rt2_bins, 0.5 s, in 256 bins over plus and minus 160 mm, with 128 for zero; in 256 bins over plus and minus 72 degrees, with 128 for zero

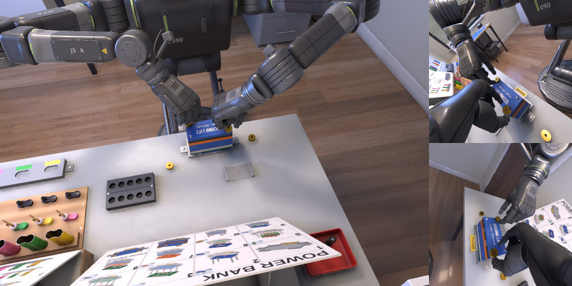R 415 -52 119, 0 -1 -100, 63 78 -1, 14, tips 15 26 124, 15 67 125, 6 43 74, -10 41 64, -22 39 59. L 456 51 118, 0 0 -100, 32 95 0, 15, tips 16 -26 125, 15 -68 125, 6 -43 73, -10 -40 64, -22 -39 57. Base. Camera 899 -52 669, -57 8 -82, 19 98 -3

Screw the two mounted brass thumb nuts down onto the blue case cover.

0 128 128 128 128 128 206 216 128 128 128 128 128 128 128 128 128 128 127 128 128 128 128 128 128 128 129 128 207 216 128 128 128 128 128 128 128 128 128 128 128 129 128 128 129 128 128 128
